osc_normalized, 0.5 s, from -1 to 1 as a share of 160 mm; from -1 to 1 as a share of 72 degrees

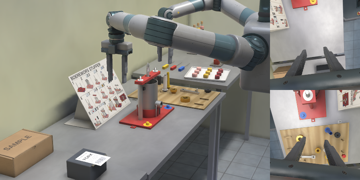R 624 -252 244, 0 0 -100, 96 -28 0, 61. L 598 370 314, 0 0 -100, -100 3 0, 57. Camera -260 1982 884, 41 -85 -32, -90 -43 0

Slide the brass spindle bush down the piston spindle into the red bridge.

[0.001, -0.601, -0.294, 0.003, 0.000, -0.277, 0.05, -0.002, -0.002, 0.001, 0.000, 0.000, 0.000, 0.11]
